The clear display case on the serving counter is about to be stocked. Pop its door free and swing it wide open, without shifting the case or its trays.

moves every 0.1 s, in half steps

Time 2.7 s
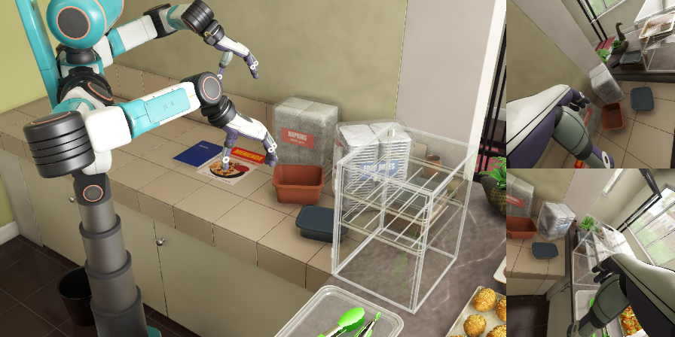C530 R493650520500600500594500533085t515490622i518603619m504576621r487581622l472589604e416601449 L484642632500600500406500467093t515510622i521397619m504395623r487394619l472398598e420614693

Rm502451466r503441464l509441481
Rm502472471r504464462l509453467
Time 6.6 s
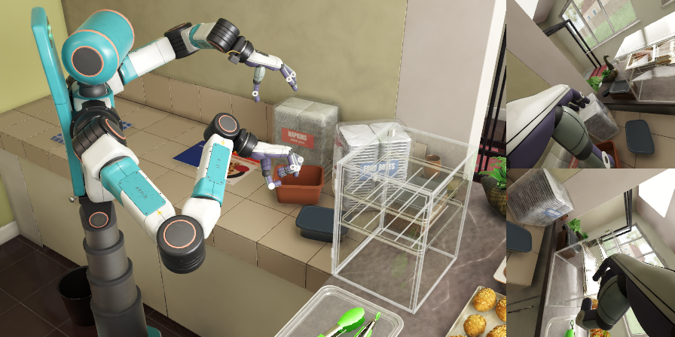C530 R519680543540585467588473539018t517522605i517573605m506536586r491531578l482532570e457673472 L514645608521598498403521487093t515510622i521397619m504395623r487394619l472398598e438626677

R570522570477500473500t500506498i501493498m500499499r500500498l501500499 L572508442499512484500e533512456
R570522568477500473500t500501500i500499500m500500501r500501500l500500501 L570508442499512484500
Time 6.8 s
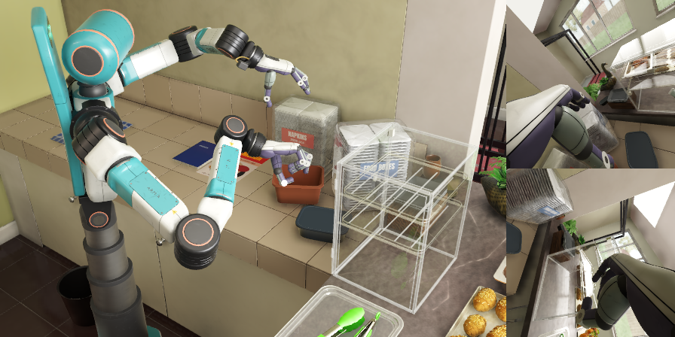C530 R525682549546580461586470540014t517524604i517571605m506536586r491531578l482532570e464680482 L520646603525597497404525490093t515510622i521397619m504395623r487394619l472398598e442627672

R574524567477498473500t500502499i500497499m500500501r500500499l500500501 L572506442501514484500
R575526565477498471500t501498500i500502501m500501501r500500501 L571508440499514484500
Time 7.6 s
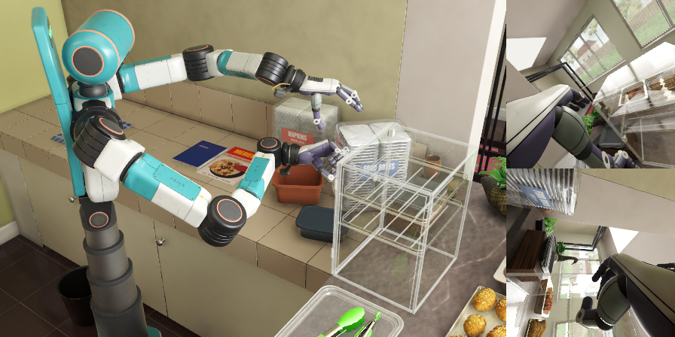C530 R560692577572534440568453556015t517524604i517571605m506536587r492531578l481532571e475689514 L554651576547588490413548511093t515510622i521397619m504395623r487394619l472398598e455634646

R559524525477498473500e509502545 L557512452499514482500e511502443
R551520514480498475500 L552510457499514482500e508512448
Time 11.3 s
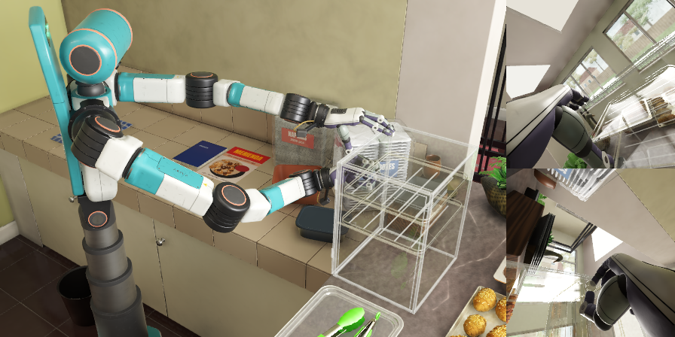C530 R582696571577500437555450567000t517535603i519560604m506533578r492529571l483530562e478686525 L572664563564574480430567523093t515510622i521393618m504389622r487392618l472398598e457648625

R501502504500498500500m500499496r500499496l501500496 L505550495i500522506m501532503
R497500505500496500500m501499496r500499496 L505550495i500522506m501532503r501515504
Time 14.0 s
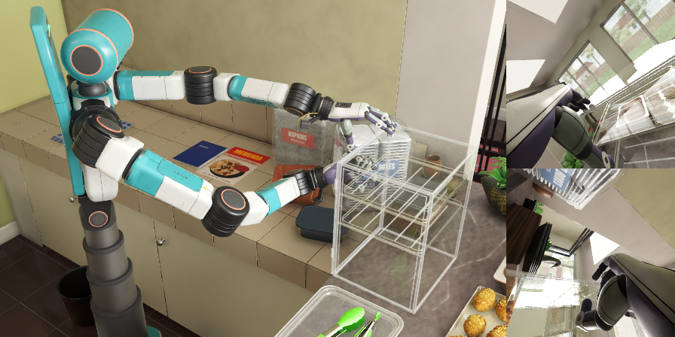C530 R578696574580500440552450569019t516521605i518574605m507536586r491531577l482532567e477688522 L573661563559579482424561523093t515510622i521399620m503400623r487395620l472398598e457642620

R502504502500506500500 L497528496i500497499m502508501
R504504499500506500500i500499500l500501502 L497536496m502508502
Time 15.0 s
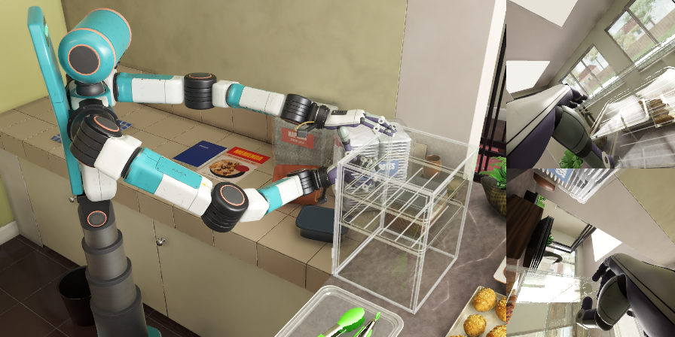C530 R581696572578500437555450567015t517524604i517572605m507536587r491531578l482532570e477687525 L572665562562575478427566520093t515510622i521388615m503384619r487386616l472398598e457648622

R519508491 Li501517506m504533506r501515506
R515508493 Li501518506m504535506r502516506
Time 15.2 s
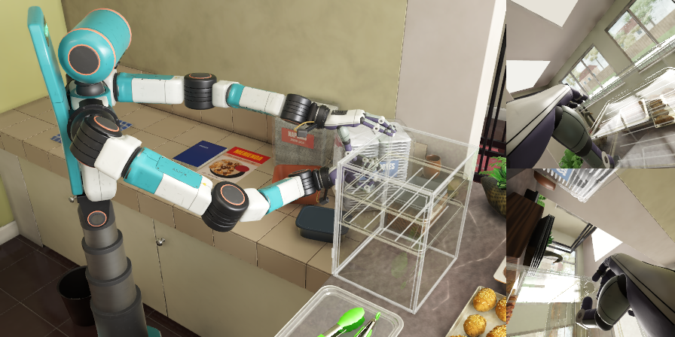C530 R582696571578500437555450567015t517524604i517572605m507536587r491531578l482532570e478687525 L572665562562575478427566519093t515510622i521388615m503384619r487386616l472398598e457648622

Li501520507m503537506r501518506
Li500522507m503539506r501519507
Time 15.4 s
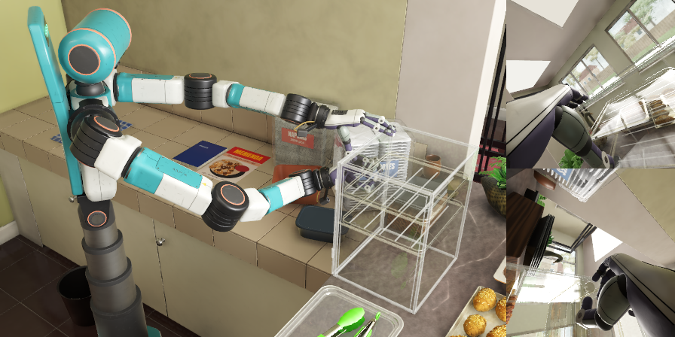C530 R582696571578500437555450567015t517524604i517572605m507536587r491531578l482532570e478687525 L572665562562575478427566519093t515510622i521389616m503385620r487387616l472398598e457648622

R510508496 Li500523507m503540505r501521507
Li500523507r501522507
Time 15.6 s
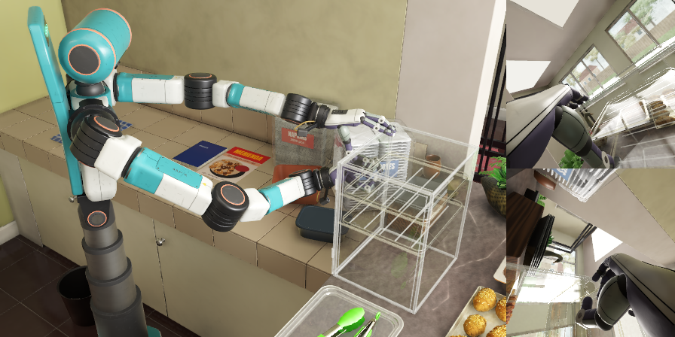C530 R582696571578500437555450567015t517524604i517572605m507536587r491531578l482532570e478687525 L572665562563575478428566519093t515510622i521390617m503386620r487388617l472398598e457648622

Li500524507m503539504
R510508496 Li500525507m503539504r501523506
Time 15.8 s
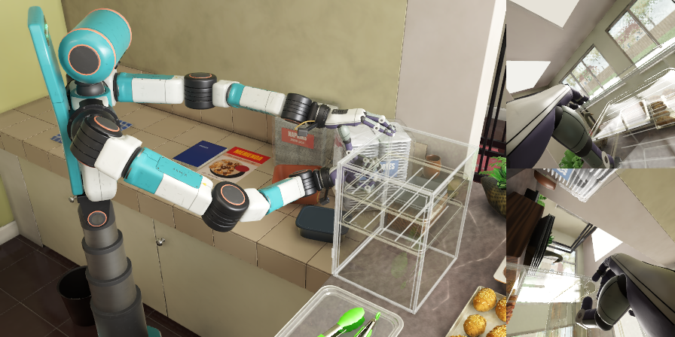C530 R582696571578500437555450567015t517524604i517572605m507536587r491531578l482532570e478687525 L572664562563575478428566519093t515510622i521392617m503388621r487390618l472398598e457648622

R512510496 Li500525507r501523506
R515512495 Li500525506r501524506
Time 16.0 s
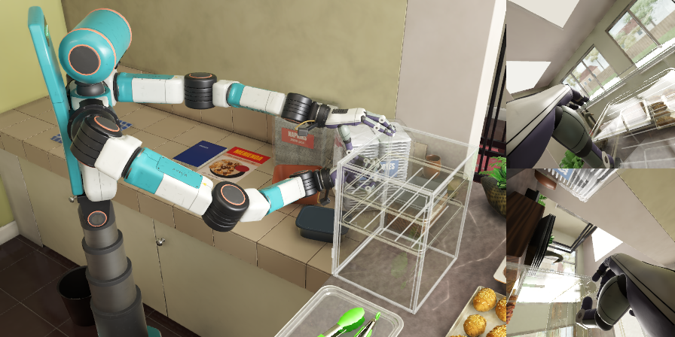C530 R582696571578500437555450567015t517524604i517572605m507536587r491531578l482532570e478687526 L572664562563575478428566519093t515510622i521393618m503389621r487391618l472398598e457648622

R513512496 Li500525506m503537503r501524506
R512510496 Li500526506
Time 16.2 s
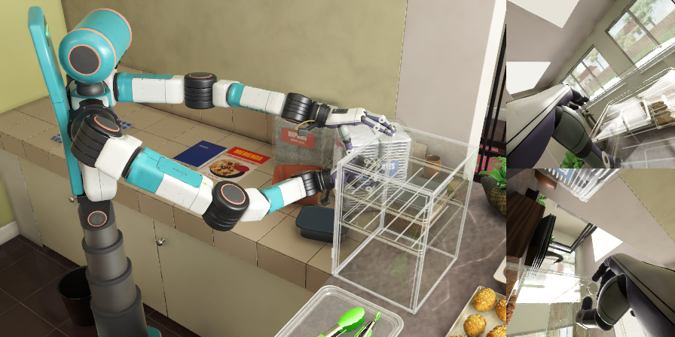C530 R583697571578500437554450567015t517524604i517571605m507536587r491531578l482532570e478687526 L572664562563575479428567520093t515510622i521394618m503390621r487392618l472398598e457648622

Lm503537503r501525506
Ri499500501
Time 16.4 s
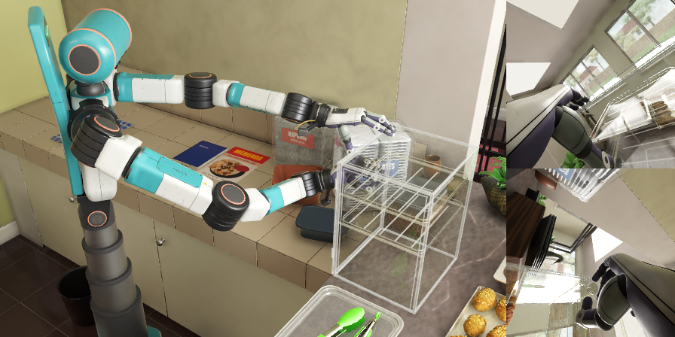C530 R583697571578500437554450567015t517524604i517571605m507536587r491531578l482532570e478687526 L572664562563575479428567520093t515510622i521394618m503390622r487392619l472398598e457648622

Lm503537502r502525505
Rt500502500i500498501
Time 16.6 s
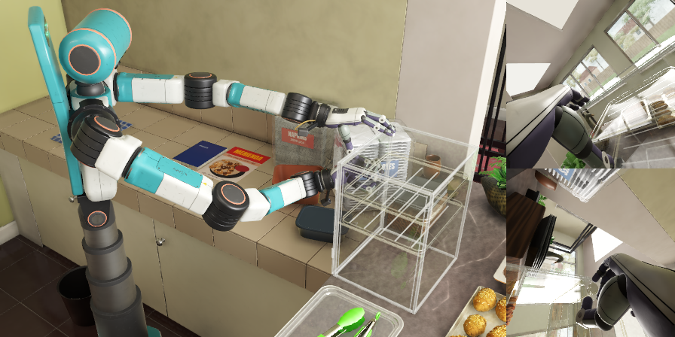C530 R583697571578500437554450567014t517524604i517571605m507536587r491531578l482532570e478687526 L572664562564574480429567521093t515510622i521395618m504391622r488393619l472398598e457648622

Rt500505500i500496500 L499568496
R511508492i501495500 L499566496m503536502r501525505
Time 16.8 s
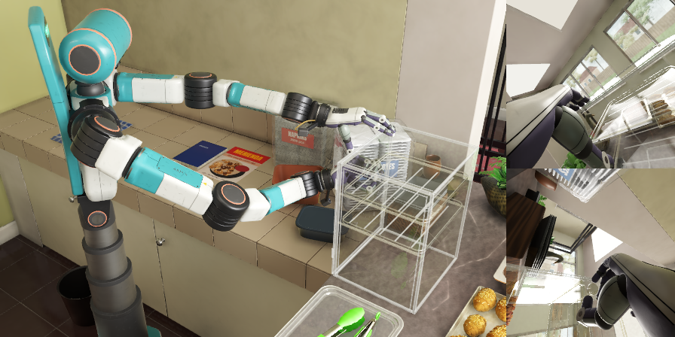C530 R583697571578500437554450567010t517527604i517569605m507536587r491531578l482532570e478687526 L573664563564575480429567522093t515510622i522395619m504392622r488394619l472398598e457647622

Ri501495500 Li500525505
R511506492t500502500i500496500
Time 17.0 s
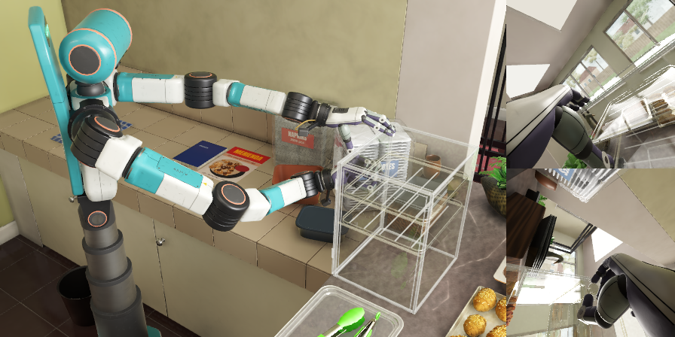C530 R583697571578500437554450567006t517530604i518565604m507536587r491531578l482532570e478687526 L573664563564575481429567522093t515510622i522395619m504392622r488395619l472398598e457647622

Ri500496500 Lm503535501
Rt500502500i500496500
Rt500503500i500496500
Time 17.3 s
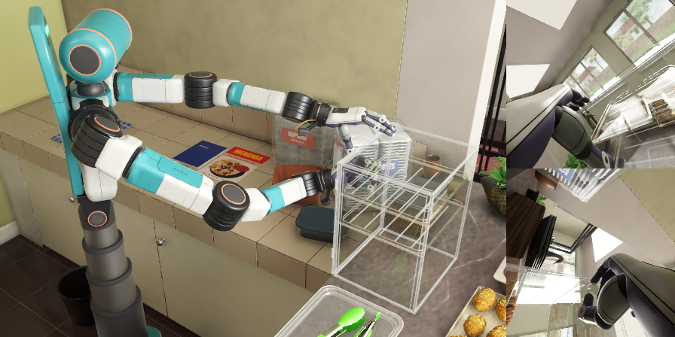C530 R583697571578500437554450567004t517530604i518563604m507536587r491531578l482532570e478687526 L573664563564575481429566522093t515510622i522395619m504392622r488395619l472398598e457647622

Rt500504500i500496500
Rt501498500i501496500
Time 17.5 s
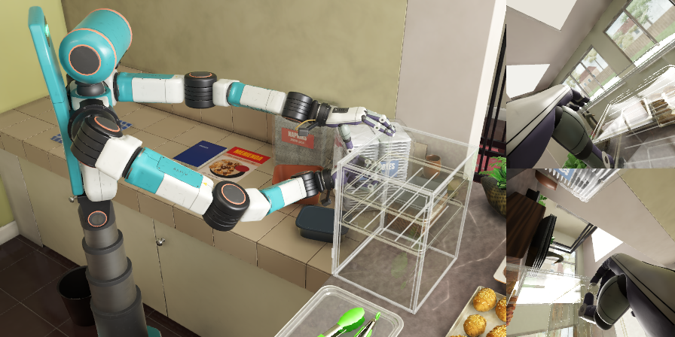C530 R583697571578500437554450567002t517531604i519560604m507536587r491531578l482532570e478687526 L573664563564575481429566522093t515510622i522396619m504392622r488395619l472398598e457647622

Rt501501499i500499500 Li499525505
Rt501509496i501492496m500499497r500499497l501500498
Rt502517492i503487491m500498496r500499496l501499496
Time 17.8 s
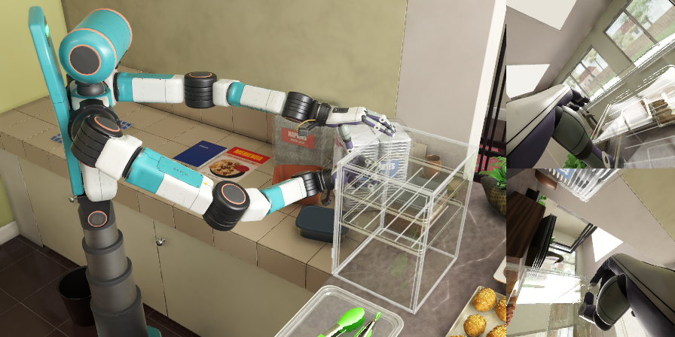C530 R583697571578500437554450567000t517533603i519558603m507536585r491531577l482532569e478687527 L573664563564575481429566522093t515510622i521396619m504393622r488395620l472398598e457647622

Rt502519490i503484489m500498496r500499496l502499496 Lr501523504
Rm500498496r500499496l502499496
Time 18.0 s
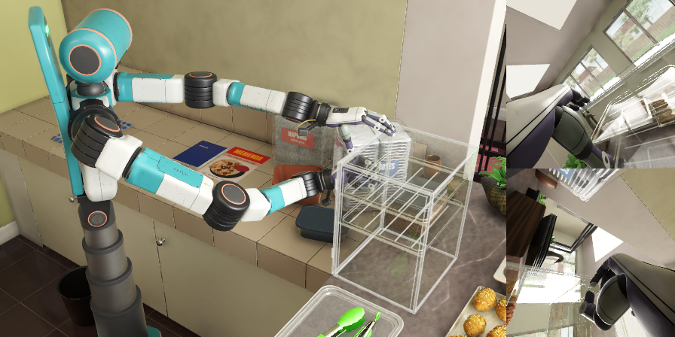C530 R583697571578500437555450567000t518535602i520557602m507534583r492530575l483531566e478687526 L573663563564575481429566522093t515510622i521396619m504393622r488395620l472398598e457647622

Rt502519490i503484489m500498496r500499496l502500496 L499568494
R504506499500498500500i503483489m500499496r500499496l501499496 L503568491
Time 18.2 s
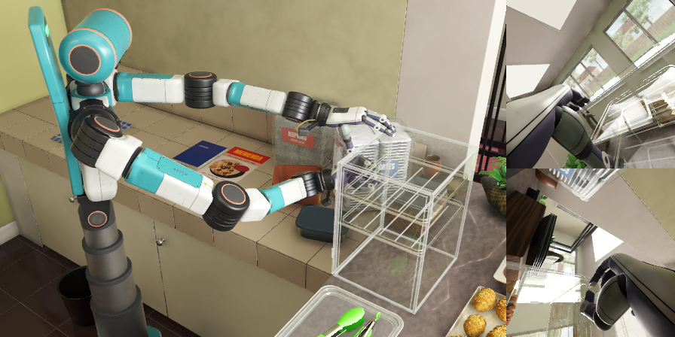C530 R583697571578500437554450567000t518536603i520558603m507533580r492530572l484531563e478687526 L573663563564575481429566522093t515510622i521396619m504393622r488396620l472398598e457647621

R502504502m500499496r500499496l501499496 L505566491
R500504502500496502500i503483488m500499496r500499496l500500497 L503568491r501521504
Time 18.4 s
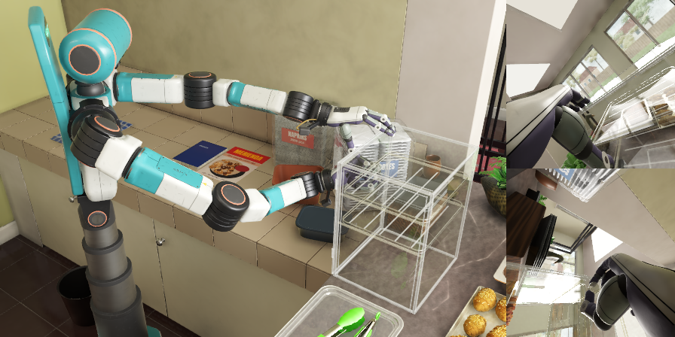C530 R583697571578500438554450568000t517536604i519558604m507533578r492529570l484530560e478687526 L573663562563575480428567521093t515510622i521399620m504396622r488398620l472398598e457647620

R495504505500494502500m500499496r500499496 L503570491m503531502r501520504
R491504510500492500500i504482486m500499496r500499496l500501498 L501572492i500521504r501519504
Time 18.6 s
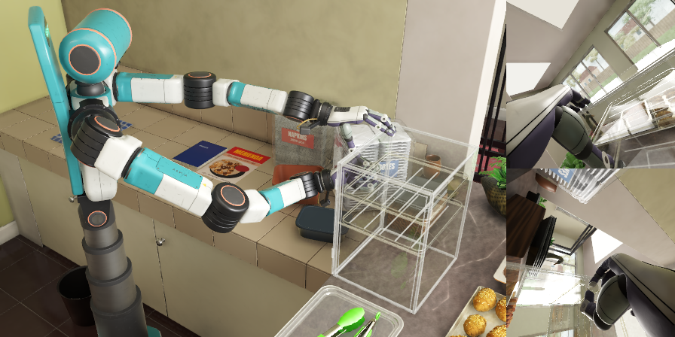C530 R583697571579500439553450569000t518536604i519559605m507532576r492528569l484530559e478687524 L574663562563575479428567521093t515510622i521400620m504397622r488398620l472398598e457646619

R488504512500490500500 Li500519504m504529502r501517504
R484504517500490500500t502518487m500500497r500500496l500501498 L497574496m504528502
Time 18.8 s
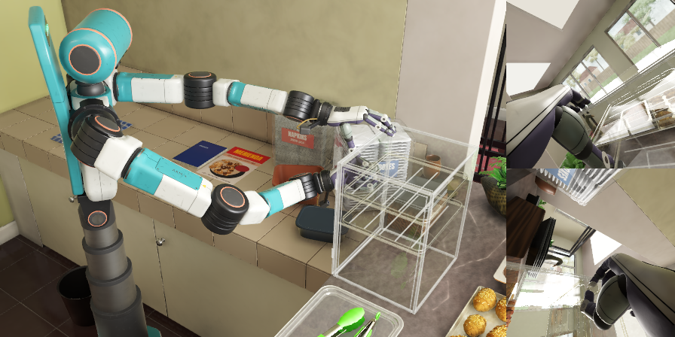C530 R582697571581500441551450570000t518537605i519559606m507532573r492528567l483531558e477687523 L573663562563575479428567520093t515510622i521400620m504397623r487398621l472398598e457646619

R508506497500500500500 L507506495500500502500t500498500i500519503m504529501r501516503l500501501
Lr501515502
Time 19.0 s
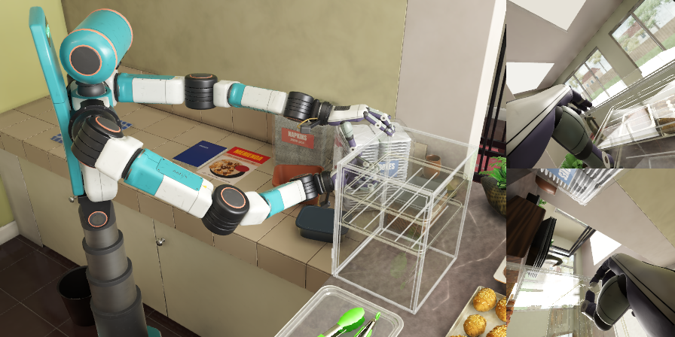C530 R583697571580499441551450570000t517537603i519558603m507532572r492528565l483531556e477687523 L575661562567571478431570518084t515509622i522411623m506408625r488408623l472399599e457647621

Rt503517489i504483487m500501498r500501498 Li499511502r500512500
R502504498500500502500 Li499504500m501514499r500505499
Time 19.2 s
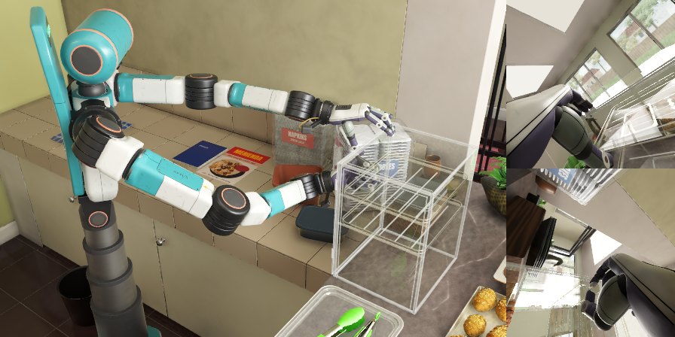C530 R583697571581500441551450570000t517537603i519558604m507532571r492529564l483531556e477687523 L575660562566572479430569520083t515508622i522411623m506409625r488410622l472400599e457647620

Li499501500m501512499r500503500
Li499499500m501510500r500502500
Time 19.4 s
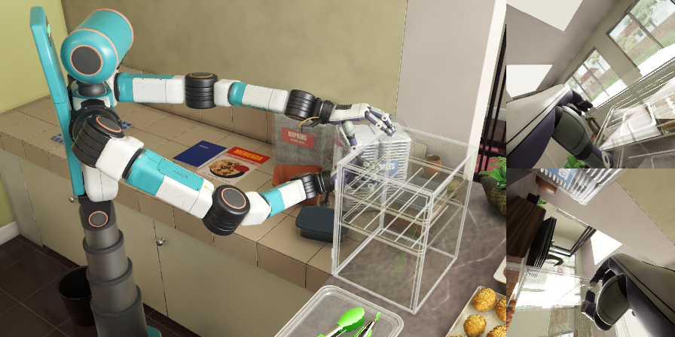C530 R583697571580500441552450570000t517537603i519558604m507533570r492529564l483532556e477687523 L575661562565573479430568520084t515508622i522409623m506407625r488408622l472400599e457646620

Li499498500m501509500r499500500
Li499496499m501507500r499498499
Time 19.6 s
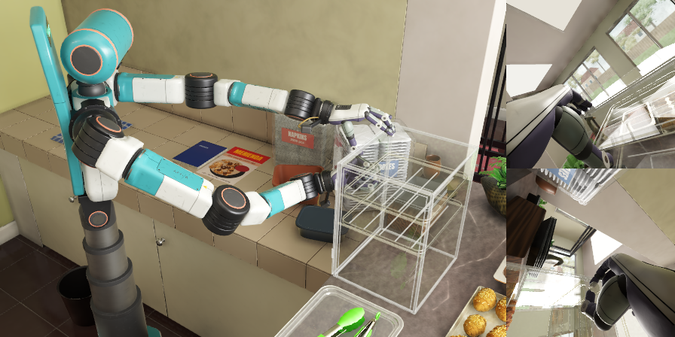C530 R583697571580500441552450570000t517537603i519558604m507533570r492529564l483532556e477687523 L575661562565573479430568520086t515508622i521407622m506406625r488407622l472400599e457646620

L499520496i499495499m501506500r499496499
Li499495499m500506500r500496499
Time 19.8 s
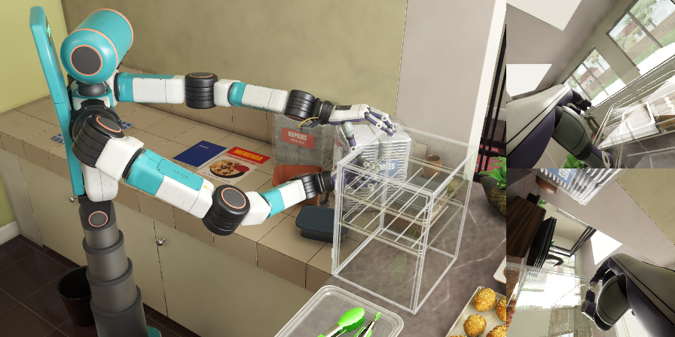C530 R583697571580500441552450570000t517537603i519558604m507533570r492529564l483532556e477687523 L574661562564573479429568520089t515508622i521404621m506404624r488404621l472400599e457646620

Lt500499500r500496499l500501501
R504504499 L497526496503500506500t500502500i500494498m500502501r500492499l500499499
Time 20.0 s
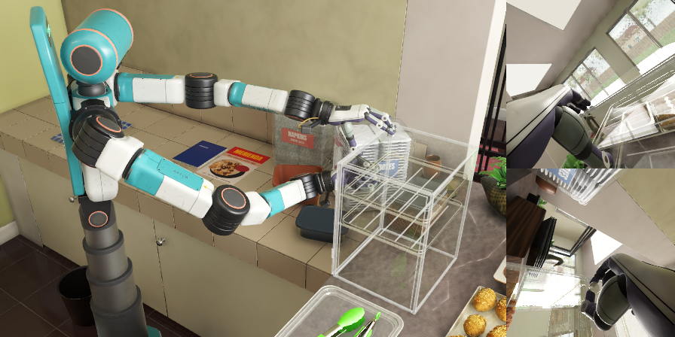C530 R583697571580500441552450570000t517537603i519558604m507533570r492529564l483532556e477687523 L574661562564574479429568520090t515507622i520402621m505403624r488401620l472400599e457647620

R504504501498502500500 L496536499506500509500i501494498m500501501
R506504501 L494544501506500513500m501502501r500495499
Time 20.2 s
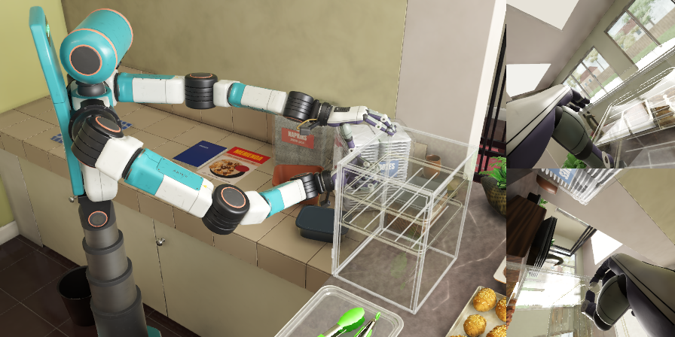C530 R583697571580500440552451570000t517537603i519558604m507533570r492529564l483532556e477687523 L573663562564575480428567521093t515510622i521396619m504395622r488395620l472399599e457647621

R507502503498502500500 L496552501508500515500m501505502
L498554500508498515500
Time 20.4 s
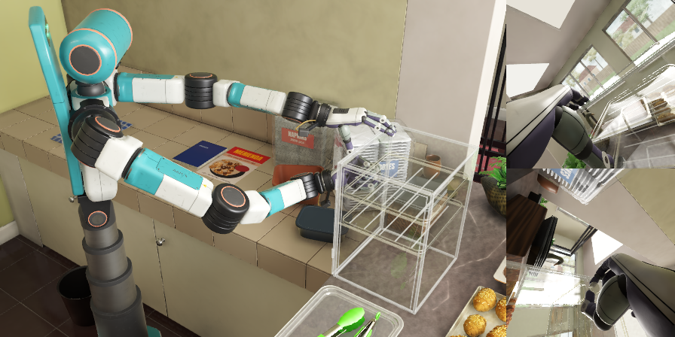C530 R583697571579499439553452570000t517537603i519558604m507533570r492529564l483532556e477687524 L572664562563576482428566522093t515510622i521391617m504388621r487391618l472399598e457647622

L500552500m501513504
R505502503500498500500 L504550497i501507503m501517504r500506502
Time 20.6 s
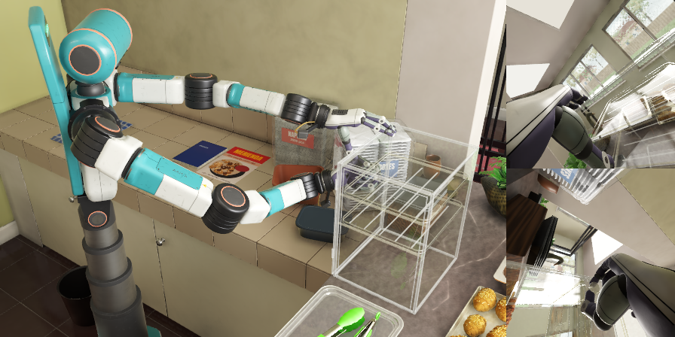C530 R583697571580499439553452570000t517537603i519558604m507533570r492529564l483532556e478687524 L572665562564575483428566522093t515510622i521389616m504386620r487389617l472399598e457648622

R501504506 L506548497i501510504m501520505r500508503
R497504509500496500500t504517488i504483488 L508546497i501511504m501521505r500509504
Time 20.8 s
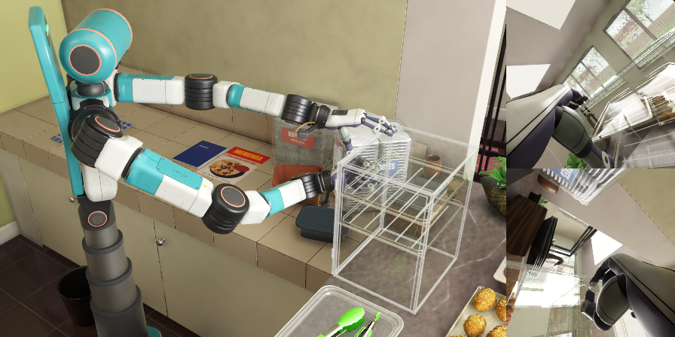C530 R583697571580499440552452570000t517537604i519558604m507533570r492529564l483532556e477687524 L572665562564575483429567522093t515510622i521390616m504387620r487389617l472399598e457648622

R492502511500492500500 L508548497i501512505m501523505r501509504
R486504516500490500500 L506548497i501513505m501524505r501510504
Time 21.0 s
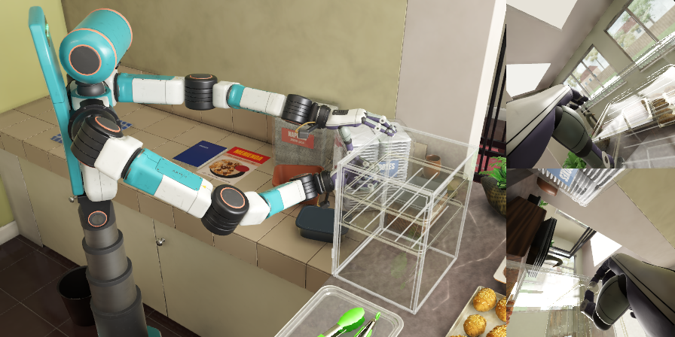C530 R583697571582499442550452572000t519537604i519558605m507533570r492529564l483532556e477687522 L573664562564574481428567520093t515510622i520392617m503389621r487390618l472399598e457648621

R483504519500490502500 Li501514505m501524505r501508503
R506504499500500500500t501517487i504481484 L506504499500500500500i502514505m502525505r501511504
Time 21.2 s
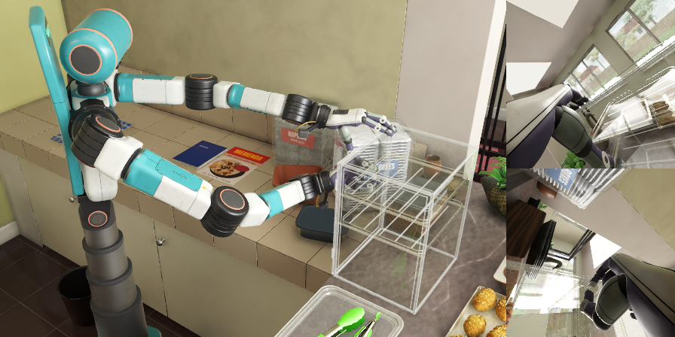C530 R582697571583499444549452573000t519537604i519558605m507533570r492529564l483532556e477687521 L573664562565574480429568519093t515510622i520395618m503392622r487392619l472399598e457648621

L506506499i502514505m502526505r501511503
Lm501520503r501505501
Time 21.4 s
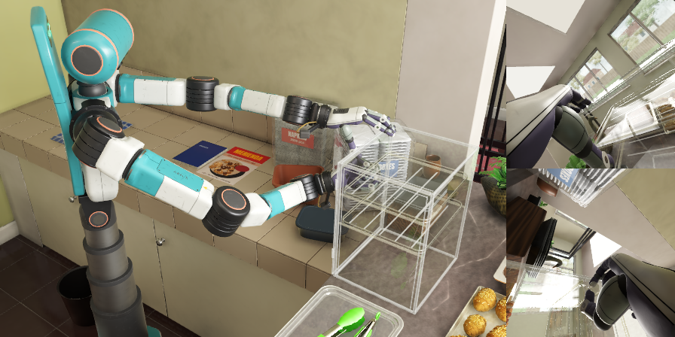C530 R583697571582499442550452572000t518537603i520558604m507533570r492529564l483532556e477687522 L574662562567571480431570519093t515510622i522402621m505399624r488400621l472399598e457650622

Rt502517489i503483486 Lr500501500
Li500504501m501516501r500498499
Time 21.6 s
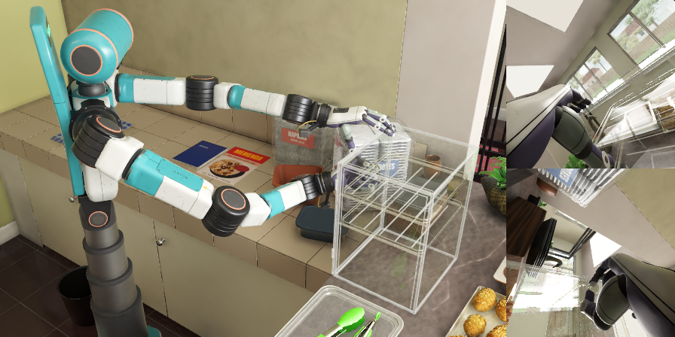C530 R583697571582499442550452572000t518537603i520558604m507533570r492529564l483532556e477687522 L574662562566572480431569519093t515510622i522402621m504398625r488399621l472399598e457649622

Lt500499500r500498499l500501500
R502504500500502502500 L500528498504502512500t500501500i500501501m501515501r500496499l500499500
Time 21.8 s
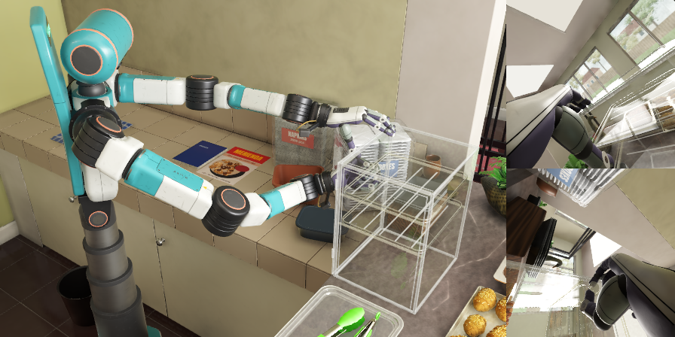C530 R583697571582499442550452572000t518537603i520558604m507533570r492529564l483532556e477687522 L573662562566573480430569520093t515509622i522401620m504398624r488398620l472399599e457649622

R502504502502506500500 L502538498504502513500t500501500i500501500m501514501
R502504502502508500500 L502546498505502515500i500501500l500499500
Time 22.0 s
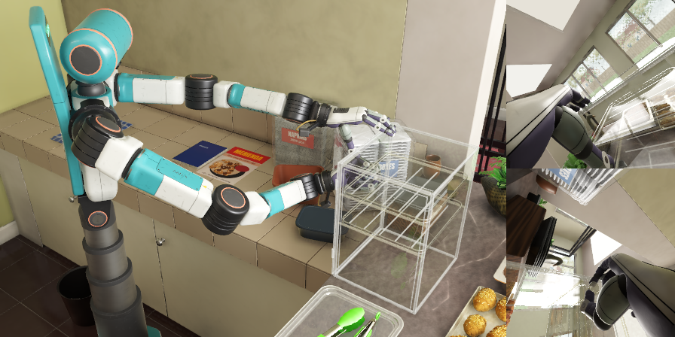C530 R583697571580499440552451570000t518537604i520558604m507533570r492529564l483532556e477687523 L573663562565574480429567521093t515510622i521397619m504394623r488395620l471398598e457648621

R504504501502508500500 L504554497507504517500
R505504503 L506554497i501504501m501519502
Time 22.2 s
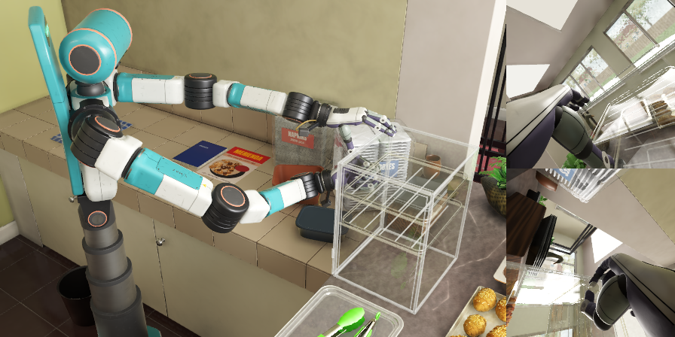C530 R583697571579499438553450568000t518537604i520558604m507533570r492529564l483532556e477687525 L573664562564574480429567522093t515510622i521395619m504392622r487393619l471398598e457648621

L505552495
Lm501521503
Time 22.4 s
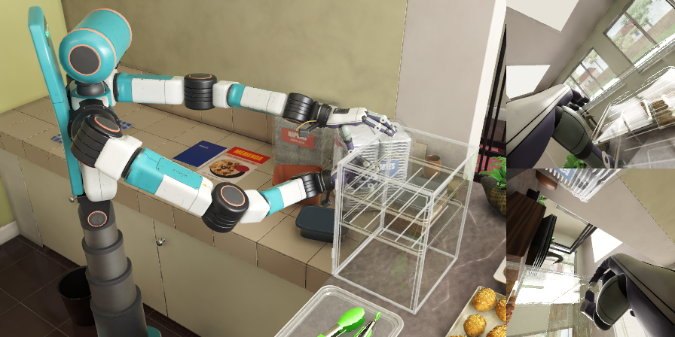C530 R583697571578499438554450568000t518537604i520558604m507533570r492529564l483532556e477687526 L573664562564574479430567522093t515510622i521395618m503392622r487393619l471398598e457648621

Rt503518487i503483487 Li501506502
Lm502522503
